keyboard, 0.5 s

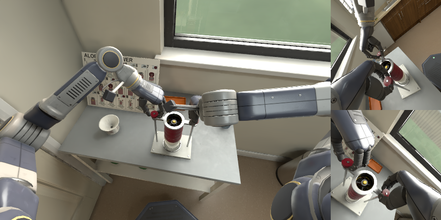R 101 438 301, -1 100 0, 7 0 100, 14, tips 23 33 123, 23 59 124, 5 65 125, -10 43 57, -22 42 51. L -43 439 331, 2 100 0, -99 2 16, 20, tips 21 -31 124, 24 -68 126, 5 -62 124, -10 -42 56, -22 -42 51. Base. Head -5 52. Camera 683, 0 79 62, 100 0 0

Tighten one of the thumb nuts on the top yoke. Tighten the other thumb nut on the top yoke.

R> d1 r1 x7 thumb 1 -29 14 index 2 13 5 middle 0 22 10 ring 0 -1 0 L> d1 w1 q1 x8 thumb 4 25 10 index 3 -18 5 middle -1 -8 3
